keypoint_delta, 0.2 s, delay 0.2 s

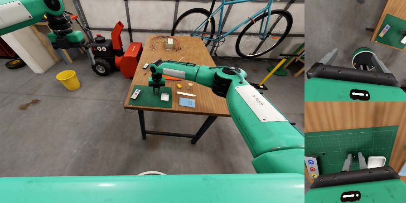R 30 559 581, 0 100 0, 100 0 1, 20. L -338 259 471, 0 100 0, 100 0 1, 110. Camera 572, 0 75 66, 100 0 0

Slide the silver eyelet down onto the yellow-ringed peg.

R499500500521500501481500500 L500500500500500500500500500
